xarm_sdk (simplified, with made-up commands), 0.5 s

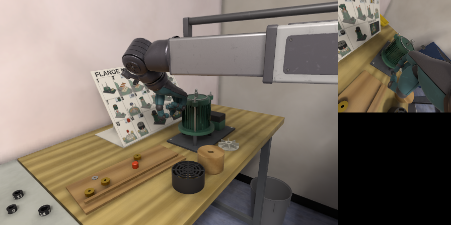R 687 -6 951, -1 -1 -100, -12 -99 1, 0, tips 18 35 104, 19 59 104, 7 32 73, -8 29 66, -17 31 59. Base. Camera 296 500 1194, 58 -74 -33, -80 -60 -4
arm.set_servo_cartesian([686.9, -5.7, 951.5, 179.4, 0.4, -6.7])
arm.set_gripper_position(0)
arm.move_thumb(18.3, 35.3, 104.2)
arm.move_index(19.4, 59.3, 104.2)
arm.move_middle(6.6, 32.3, 73.2)
arm.move_ring(-7.7, 28.8, 66.0)
arm.move_little(-17.0, 31.2, 58.6)
base.move(0.0, 0.0, 0.0)

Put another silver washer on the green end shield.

arm.set_servo_cartesian([717.5, -105.3, 1011.2, 179.1, 0.2, -6.7])
arm.move_thumb(17.7, 37.1, 101.8)
arm.move_index(19.9, 55.1, 101.7)
arm.move_middle(6.5, 32.2, 73.8)
arm.move_ring(-7.9, 28.8, 65.3)
arm.move_little(-16.1, 30.9, 59.8)
base.move(-0.1, 0.2, 0.0)
